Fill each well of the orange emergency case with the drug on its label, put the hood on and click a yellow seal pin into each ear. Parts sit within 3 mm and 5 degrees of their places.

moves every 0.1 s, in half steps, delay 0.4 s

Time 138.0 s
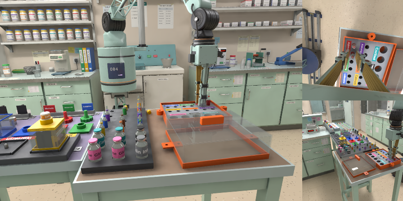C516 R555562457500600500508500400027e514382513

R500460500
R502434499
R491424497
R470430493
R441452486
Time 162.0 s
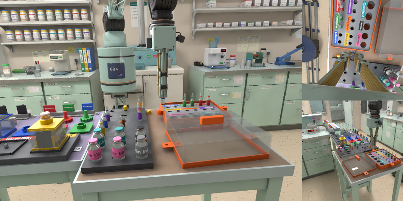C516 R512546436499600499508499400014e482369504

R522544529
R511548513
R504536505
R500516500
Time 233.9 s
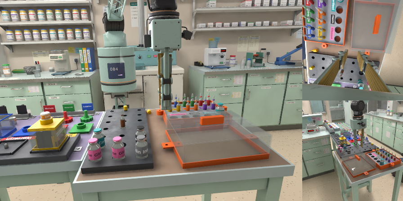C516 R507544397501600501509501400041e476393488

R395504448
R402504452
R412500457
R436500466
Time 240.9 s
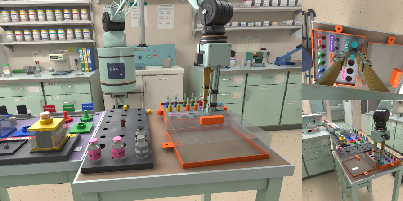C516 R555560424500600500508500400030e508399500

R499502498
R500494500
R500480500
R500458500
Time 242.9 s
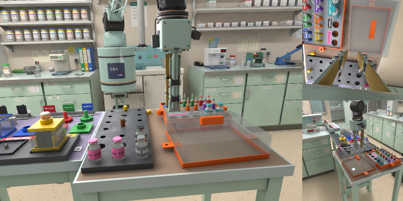C516 R513545393500600501509501400041e481397488

R455502464
R477502482
R491500492
hold
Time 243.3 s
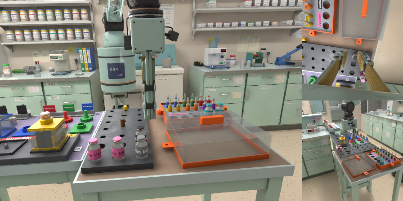C516 R494545379500600501509501400041e468407480

hold
hold
R500508500
R500518500
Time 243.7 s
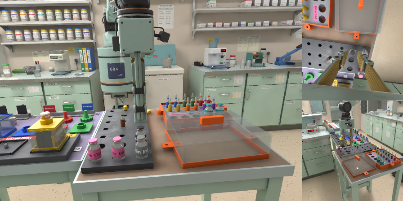C516 R491546376500600500509500400041e466409479

R498536501
R498548501
R498556501
R500556500
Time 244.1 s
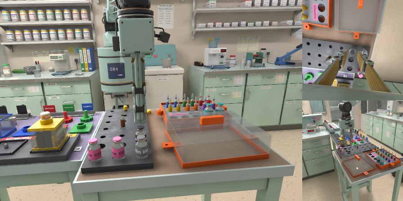C516 R491546376500600500509500400041e466408479

R500542500
R500526500
hold
hold
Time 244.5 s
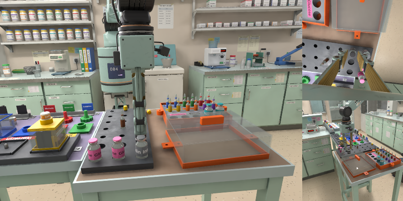C516 R490556377499600500509500400041e466414478

hold
R500500500500500500486
hold
hold
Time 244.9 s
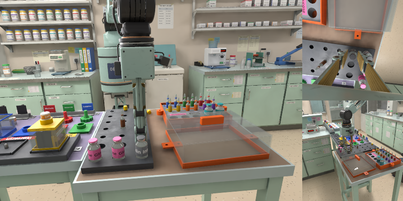C516 R490561376499600500509500400041e467418476

hold
hold
hold
R500498500500500500495
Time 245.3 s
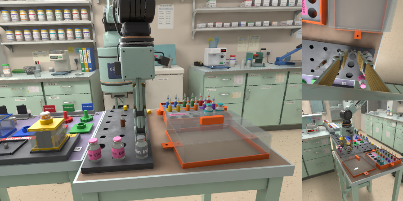C516 R490561377499600500509500400033e467418477

R500488500
R500476500
R500464500
R501464504
R501472523
R500480546
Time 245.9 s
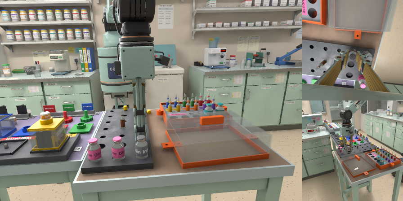C516 R490561376500600500509500400030e467418477

R501486573
R501486594
R509486606
R521488609
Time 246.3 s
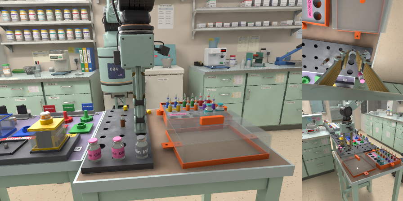C516 R491554378500600500509500400030e466411478

R540490603
R558492595
R578492578
R592496563
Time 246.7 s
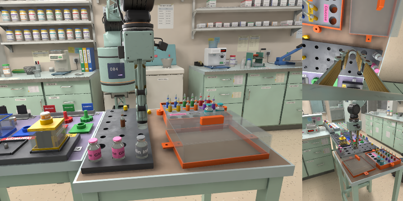C516 R492551398500600497509497400030e469388489

R602496543
R610500529
R614502520
R612504514
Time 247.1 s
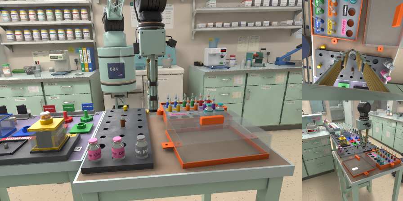C516 R502550415500600498508498400030e476381495

R604506510
R588514507
R561518506
R532520502
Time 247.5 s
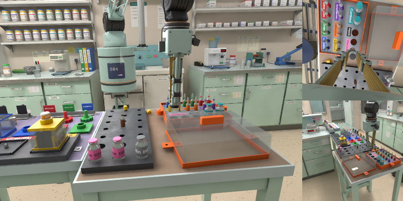C516 R524549422498600500508500400030e490383499

R511514501
R502506499
hold
hold
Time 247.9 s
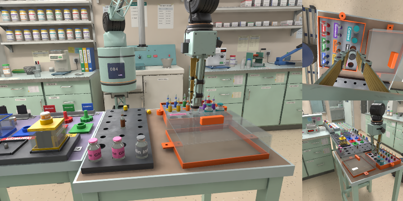C516 R542551423498600500509500400030e501389501

R498508501
R498516501
R498528501
R500532500
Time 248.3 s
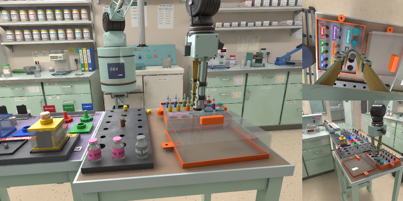C516 R543553423500600500509500400030e501390501

R500530500
R500524500
hold
R500502500
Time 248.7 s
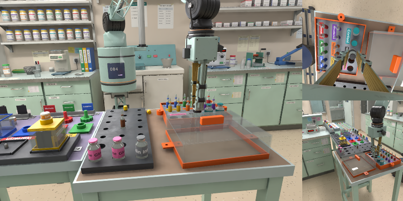C516 R543556423499600500509500400030e501392500

R500502500
hold
R500502500500500500510
hold
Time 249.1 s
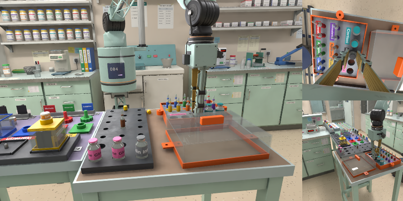C516 R543561423500600500509500400030e502395499

hold
hold
hold
hold
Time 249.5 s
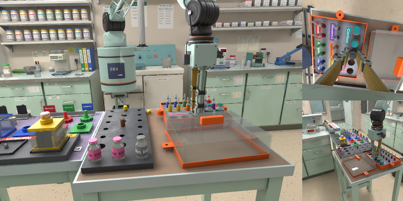C516 R543561423500600500509500400030e502395499

R500498500
R500488500
R500472500
R500444500
R497426497
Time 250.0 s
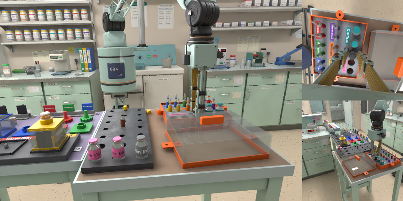C516 R543561423499600500509500400041e502395498

R479428480
R457446459
R437474436
R423490424
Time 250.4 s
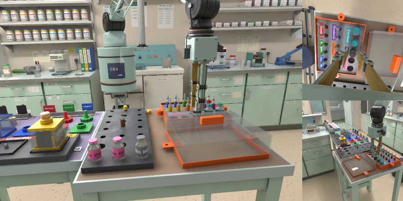C516 R543553423500600500509500400041e501391500

R417502418
R414506416
R417506418
R418504417
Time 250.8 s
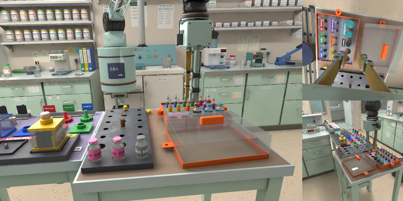C516 R534543414500600500509500400041e495386499

R417504418
R417504418
R417504418
R418504417
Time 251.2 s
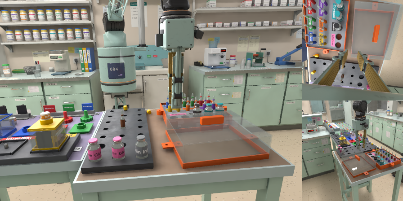C516 R514544396500600501509501400041e481396488

R417504418
R417504420
R423506424
R432506432
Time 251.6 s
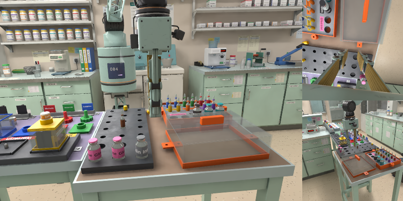C516 R497545379500600502509502400041e470408480

R452504448
R470504466
R489502485
R496502495496500501500
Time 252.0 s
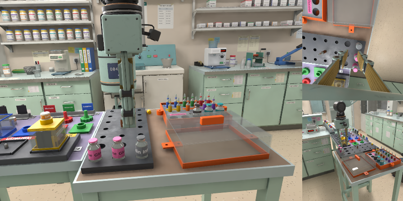C516 R482545366500600502509502400041e462421475

hold
hold
R500508500
R499516498
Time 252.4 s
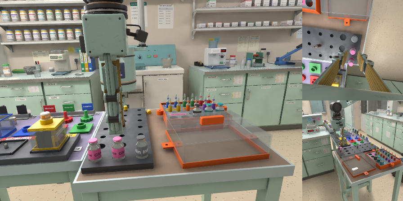C516 R477545360500600501509501400041e457432472

R499534498
R497548499
R498558501
R500554500
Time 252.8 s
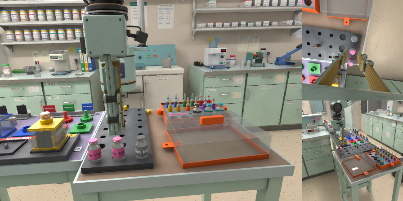C516 R477547360500600500509500400041e457431472

R500542500
R500528500
R499512498
hold
